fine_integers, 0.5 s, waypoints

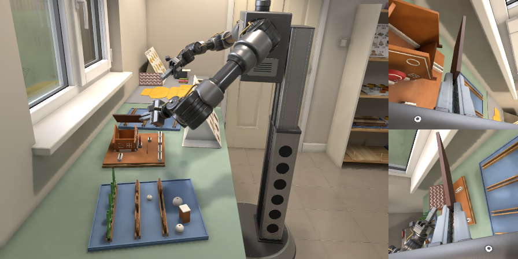R 522 -228 264, 55 69 -48, 12 -63 -77, 5. L 557 125 151, 83 -37 -41, 6 -69 72, 5. Base. Camera 226 1402 636, 6 -92 -38, -100 -8 3
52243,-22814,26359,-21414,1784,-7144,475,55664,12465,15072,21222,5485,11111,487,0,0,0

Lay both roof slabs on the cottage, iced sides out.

52315,-22869,26349,-21402,1781,-7159,0,55993,14252,14353,20415,7075,11791,29,-3,1,15
